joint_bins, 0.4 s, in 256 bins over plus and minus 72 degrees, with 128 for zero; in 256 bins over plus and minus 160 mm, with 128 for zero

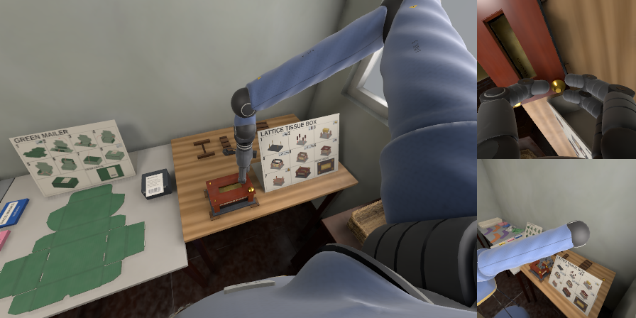R joints 109 40 -128 127 -61 -3 -163, 587 -215 928, 0 0 -100, 90 -44 0, 24, tips 0 -24 159, 15 23 160, -15 23 160. Torso joints 768. Base. Head -19 48. Camera 131 -33 1582, 63 -22 -75, -33 -94 0

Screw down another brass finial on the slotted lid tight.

128 128 128 128 128 128 128 22 128 131 128 128 127 128 128 123 128 128 128 128 128 128 128
